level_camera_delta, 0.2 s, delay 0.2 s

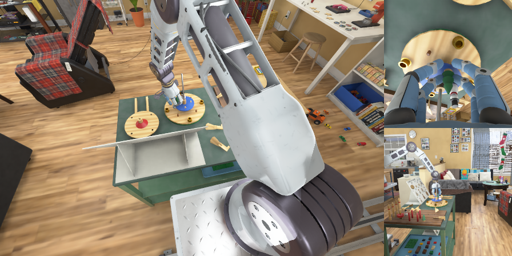R -97 622 600, 12 99 12, -68 -1 74, 15, tips 18 -16 147, 18 15 146, -18 16 147, -18 -16 147. Base. Camera 703, 0 82 57, 100 0 0

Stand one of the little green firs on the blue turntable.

R500501500500500500516t500493500i500508500m500498497r500502497 B500500500
